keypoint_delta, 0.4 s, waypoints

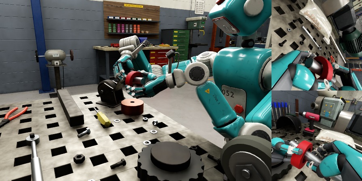R -18 115 528, 38 74 -56, -73 -12 -67, 11, tips 10 20 82, 13 42 83, 2 40 82, -8 37 80, -18 36 72. L -3 113 504, -77 -14 62, 54 -65 54, 47, tips 9 -3 82, 14 -59 83, 3 -61 83, -8 -59 80, -19 -56 72. Camera 315, 0 27 96, 100 -1 0

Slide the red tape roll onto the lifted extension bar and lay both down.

R500499500492500492508502508t504527486i499481491m501492496r500496498l501499500 L499501501492509492509490508t503468493i500517498m499511499r501505500
